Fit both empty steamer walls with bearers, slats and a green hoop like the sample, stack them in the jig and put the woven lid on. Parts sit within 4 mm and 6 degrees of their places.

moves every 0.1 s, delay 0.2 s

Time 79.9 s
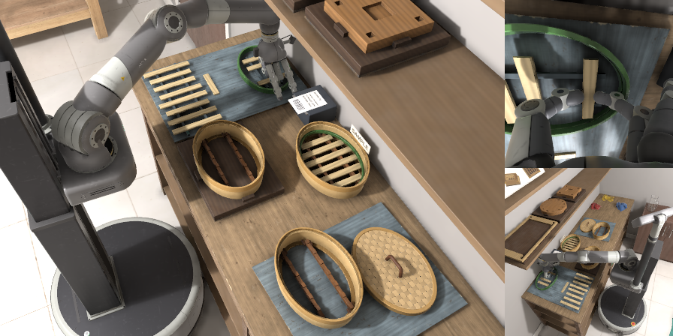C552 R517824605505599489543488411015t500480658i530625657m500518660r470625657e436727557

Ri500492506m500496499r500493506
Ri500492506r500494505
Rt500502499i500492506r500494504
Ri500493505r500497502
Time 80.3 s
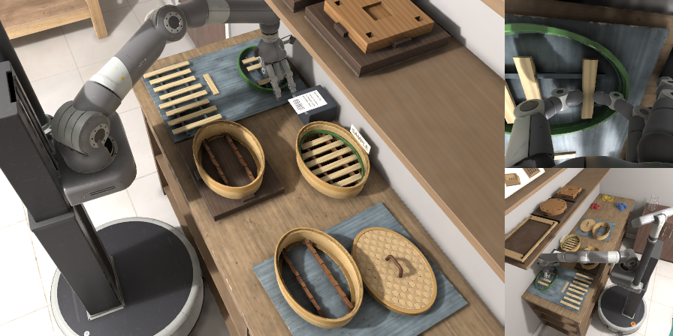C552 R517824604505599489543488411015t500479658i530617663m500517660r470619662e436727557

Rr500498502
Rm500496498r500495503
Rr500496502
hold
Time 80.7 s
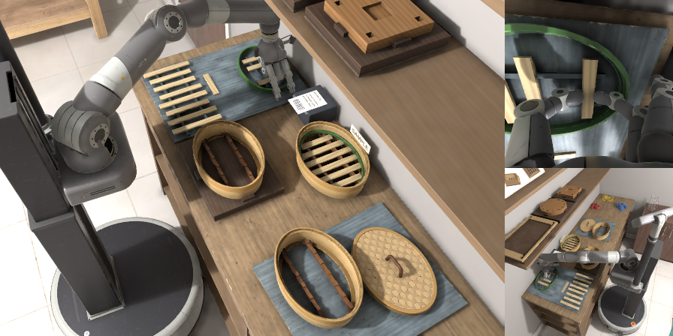C552 R517824604505599489543488411015t500479658i530609669m500517660r470614665e436727557

R500499500r500498501
R500497500
R500489500
R500477499
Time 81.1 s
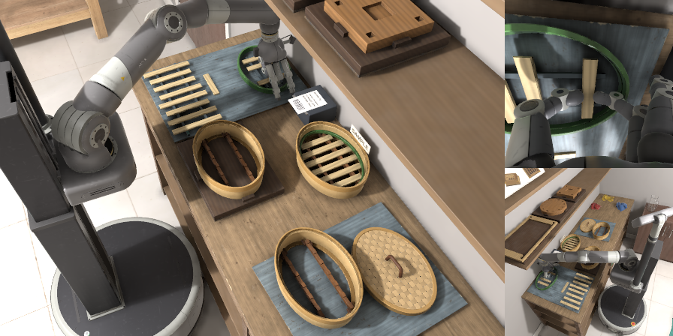C552 R517824605505599489543488411014t500479658i530609669m500517660r470609668e436727557

R502467489500500499500
R504462472499500499500e488466495
R506464456498500499500
R508474445497500499500
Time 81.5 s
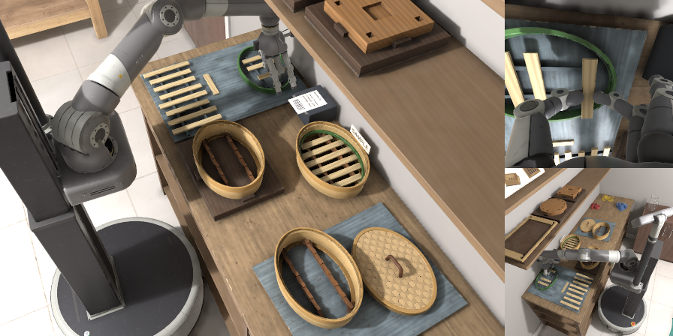C552 R518813601506599489543487411014t500479658i530609669m500517660r470608669e435721556

R509483439496500499500
R510488436496500499500
R509490436496499499500
R509493436496499499500
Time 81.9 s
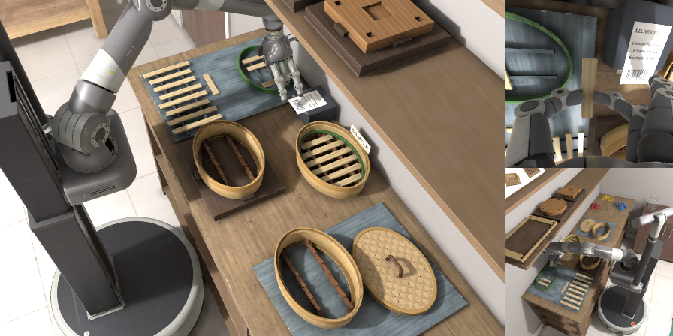C552 R522802577508599486543483411014t500479658i530609669m500517660r470608669e430704550

R510494436496500499500
R510496435496500499500
R510497435496500499500
R510497436496500499500
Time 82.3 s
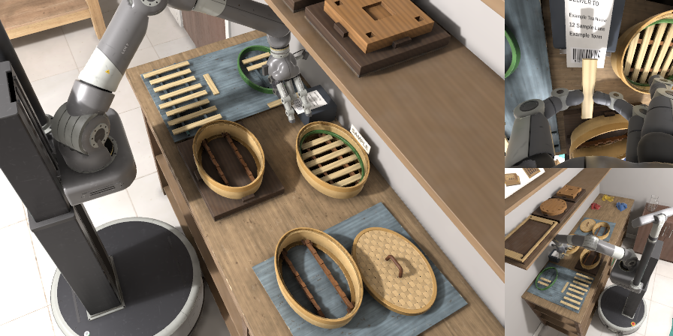C552 R526799548510598481543478412014t500479658i530609669m500516660r470608669e430694543

R510498436497500499500
R509499436497500499500e509493485
R509499436496500498500
R509500436496500498500
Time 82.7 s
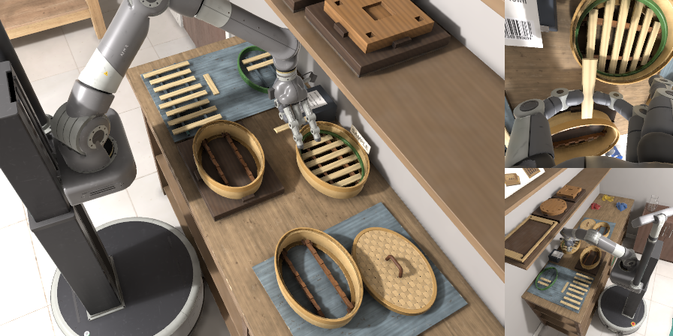C552 R531798519512597477543474414014t500479658i530609669m500516660r470608669e433688535

R510501436497500498500
R510501436497499498500
R509502437497499499500
R510502437496500498500
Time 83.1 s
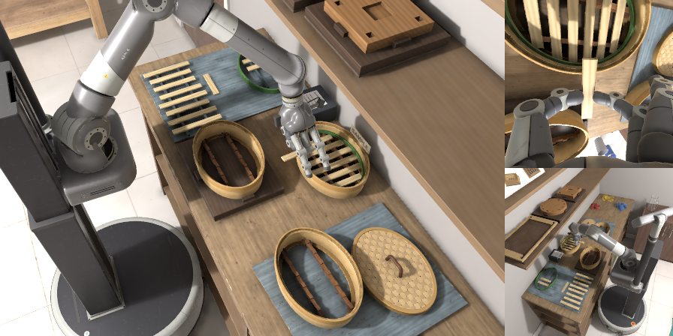C552 R536798491514595472543469415014t500479658i530609669m500516660r470608669e439686527

R510503436496500498500
R509503436497500498500
R509503436497500498500
R510503436497499498500
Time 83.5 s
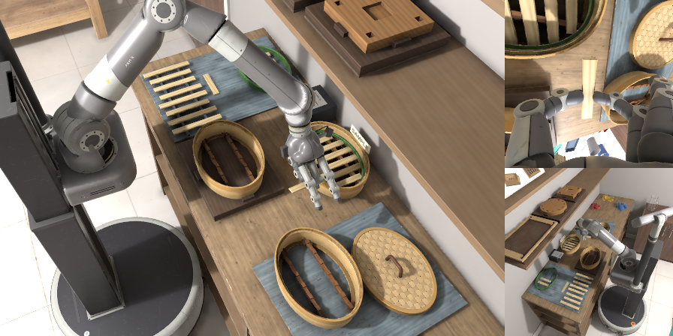C552 R540799466516593468543464417014t500479658i530609669m500516660r470608669e447686517

R510504437497499498500
R510505436497500498500
R510505436497500498500
R510506436497499498500
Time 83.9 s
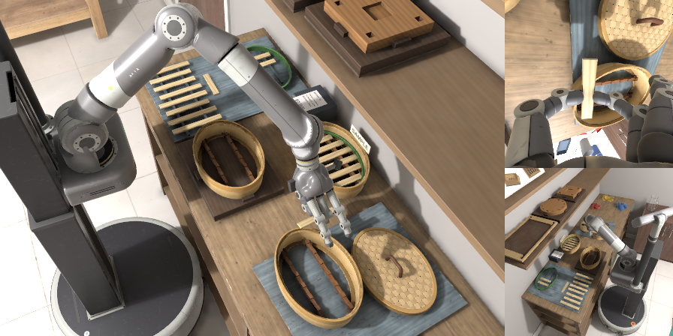C552 R545801434518591464543460419014t500479658i530609669m500516660r470608669e456689503

R510507437497499497500
R509508438497500497500
R509508442497500498500
R508509449497499498500
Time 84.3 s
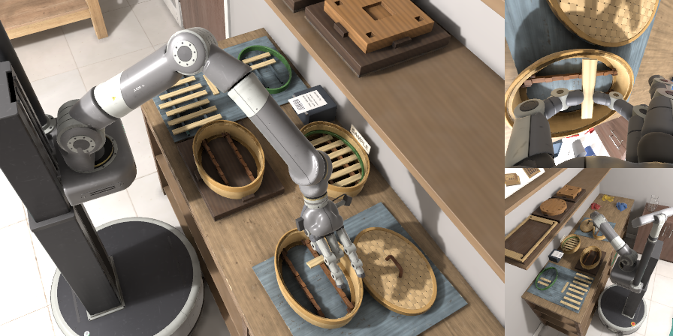C552 R549804405521589460542455421014t500479658i530609669m500516660r470608669e465694487

R506509461
R504509475498500498500
R503507487
hold
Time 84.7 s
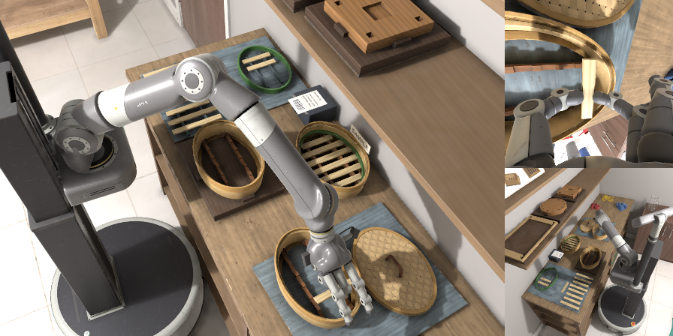C552 R552808385522588458542452423014t500479658i530609669m500516660r470608669e470702473

hold
R500499500
hold
hold
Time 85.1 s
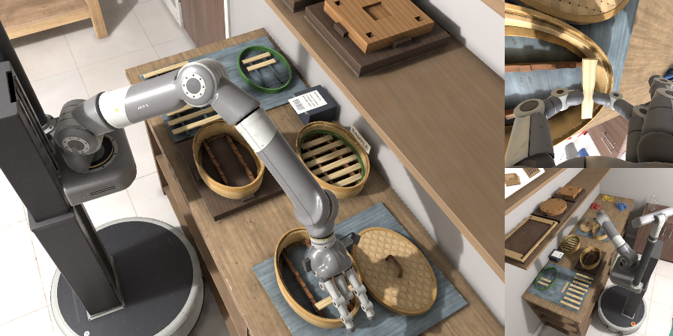C552 R553810383523587457541451423014t500479658i530609669m500516660r470608669e471704471

R500500501
hold
hold
hold
R501510498
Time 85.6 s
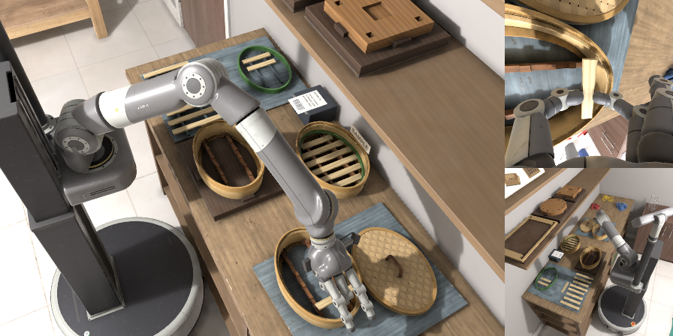C552 R553810383523587457541451423014t500479658i530609669m500516660r470608669e471704471

R502520496500501500500
R502523496
R501518497
R500511499500500499500
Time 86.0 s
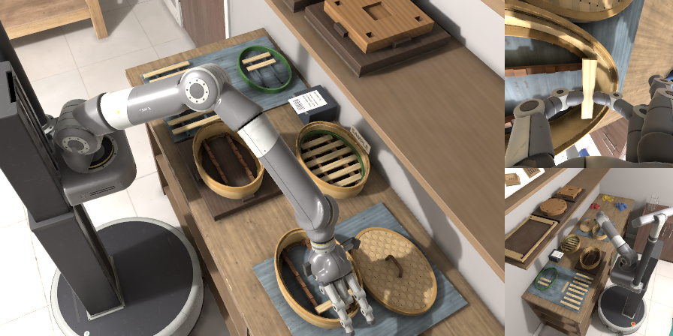C552 R554815382522587456541451423014t500479658i530609669m500516660r470608669e472707470

R500506500
R500503501
R499501502m500498499
R499500502t500501500m500499500
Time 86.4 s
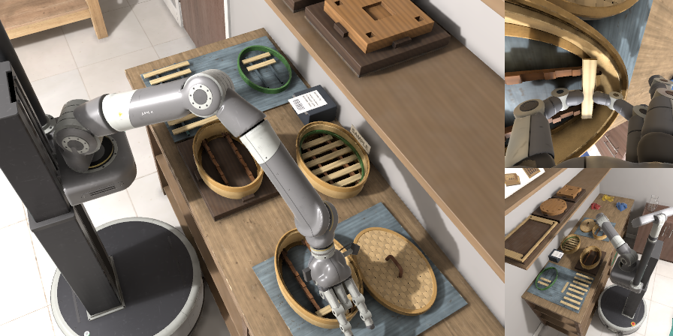C552 R554820381523587456540451423014t500479658i530609669m500516660r470608669e474710468

Rt500499500m500501500
Rt500497500m500502500
Rt500496500m500504500
Ri500502499m500505500r500502499
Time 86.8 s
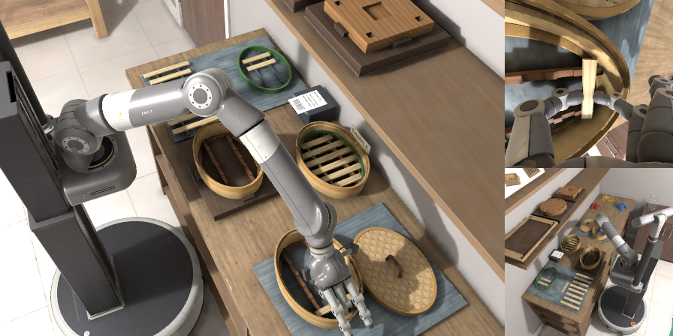C552 R554820382523587456540451423015t500479658i530609669m500517660r470608669e474710469

Ri500509494r500509494
Ri500512491r500512492
Ri500510492r500511491
Ri500507494r500507494
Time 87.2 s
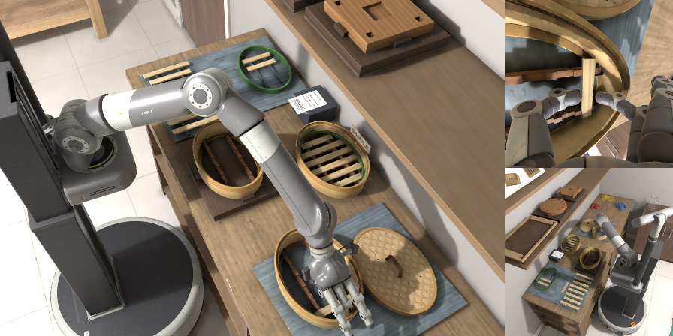C552 R554820382523587456540451423022t500476658i530612667m500521660r470611667e474710469

Ri500504496r500504497
Ri500503497
hold
R500498500
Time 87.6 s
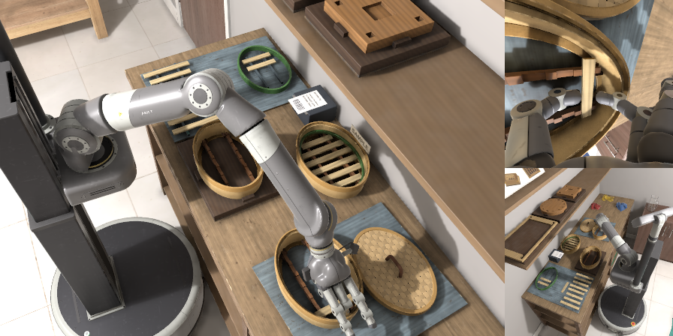C552 R554820382523587456540451423023t500475658i530623658m500522660r470622660e474710469

R500486500
R499472503500499500500
R496463520501493501500
R492462539502486501500
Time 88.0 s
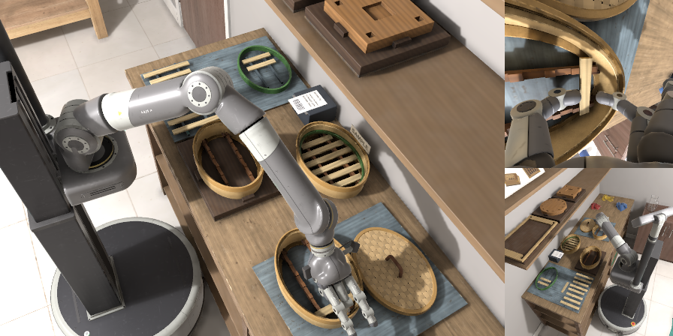C552 R554816382523587456540450423023t500475658i530624657m500522660r470624657e473709469

R489470553502481501500
R488481561502478502500
R488489565502476503500
R488492566502476503500
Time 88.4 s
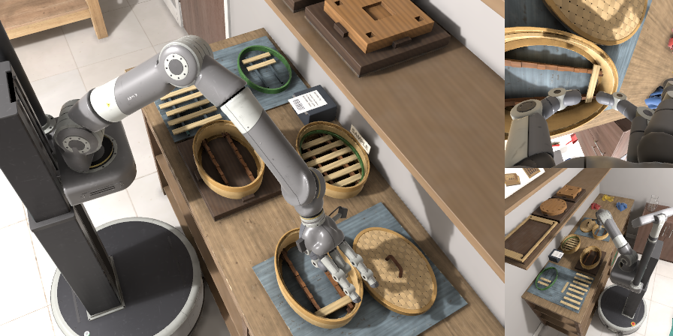C552 R550802400532588464557452433023t500475658i530624657m500522660r470624657e462691474

R487494566502476503500
R487496566502475503500
R488498566502475503500
R488499566502476503500
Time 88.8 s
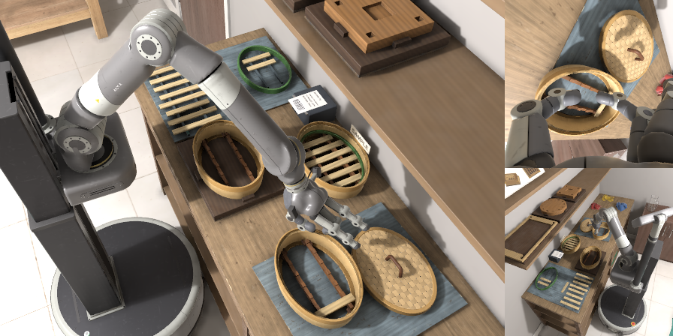C552 R544798429539590479579456458023t500475658i530624657m500522660r470624657e449676476

R488500566502476504500
R488501566501475504500
R489501566501475503500
R489502566501476503500
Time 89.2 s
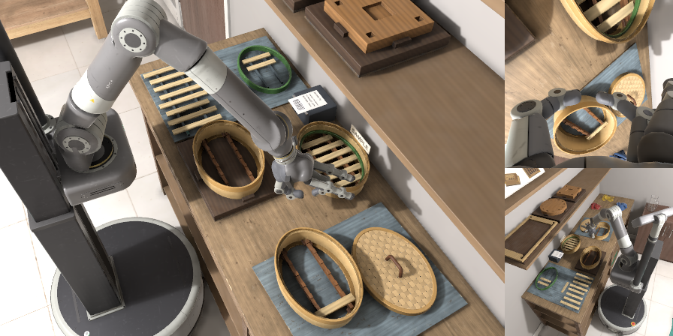C552 R539798455540591493590459486023t500475658i530624657m500522660r470624657e439669476

R488502566500476503500
R488503567500475504500
R489503567500475504500
R489504566500476503500
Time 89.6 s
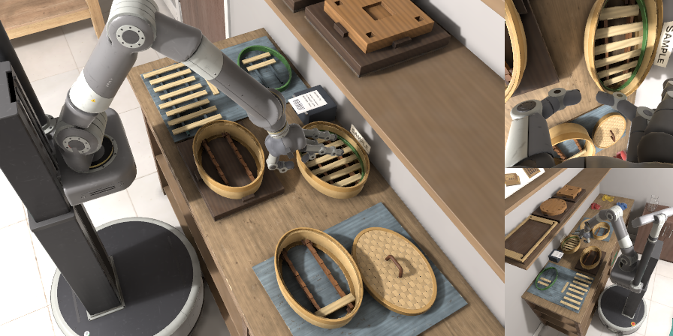C552 R533799487535593509590464525023t500475658i530624657m500522660r470624657e436667478

R489504566500476502500
R489504566499476502500
R489504566499476502500e511509519
R489505566499476502500e513512520
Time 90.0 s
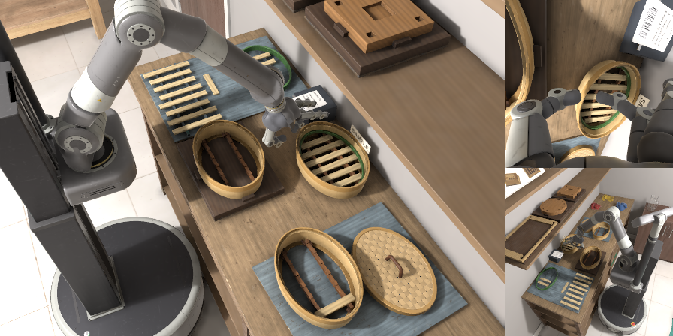C552 R528800517526595519576468557023t500475658i530624657m500522660r470624657e438668482

R489505566498476502500
R489506565498476502500
R489506565498476502500
R489506566498477501500
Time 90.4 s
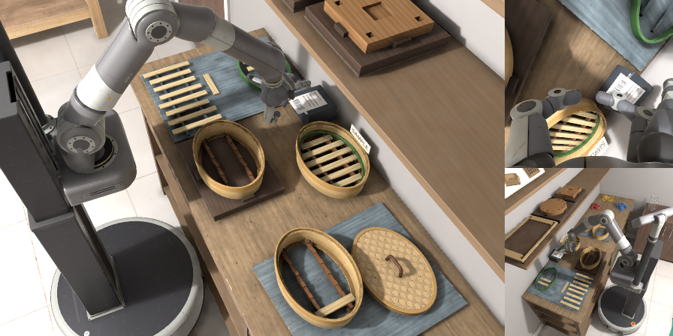C552 R522803546515596523550473582023t500475658i530624657m500522660r470624657e444673491

R489507566499477500500
R489507566498476500500
R489508566498476500500
R489509566498477500500
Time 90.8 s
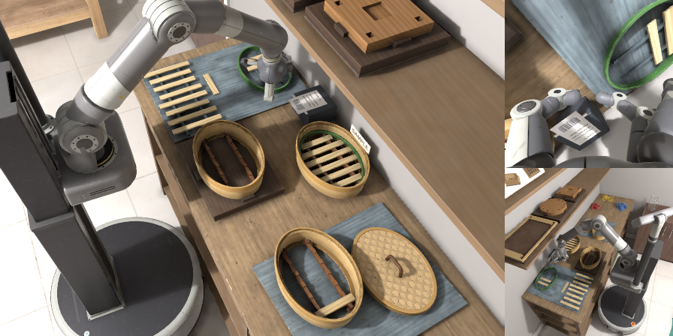C552 R517805572506597523522476594023t500475658i530624657m500522660r470624657e450683503

R489509565498477500500
R489510564498477499500
R490511558499479499500
R492511549499483499500
